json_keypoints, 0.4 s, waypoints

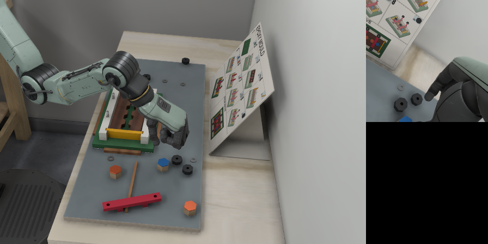R 687 -304 121, -1 1 -100, 99 -15 -1, 26, tips 19 25 149, 20 88 150, 8 52 89, -13 48 80. Base. Camera 681 -1146 892, 4 77 -64, 100 0 7
{"arm": {"points": [687.9, -305.2, 241.2, 664.1, -300.6, 121.5, 709.0, -307.5, 120.9], "thumb": [19.4, 25.2, 148.8], "index": [19.8, 87.6, 150.2], "middle": [7.8, 52.1, 89.4], "ring": [-13.4, 48.5, 79.7]}, "base": [0.0, 0.0, 0.000]}

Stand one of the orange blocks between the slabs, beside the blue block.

{"arm": {"points": [751.5, -453.5, 225.8, 729.0, -448.9, 105.9, 773.6, -457.7, 105.8], "thumb": [20.0, 25.1, 148.8], "index": [19.6, 87.3, 150.2], "middle": [7.4, 52.6, 88.9], "ring": [-13.4, 48.6, 79.2]}, "base": [0.1, 0.0, 0.000]}
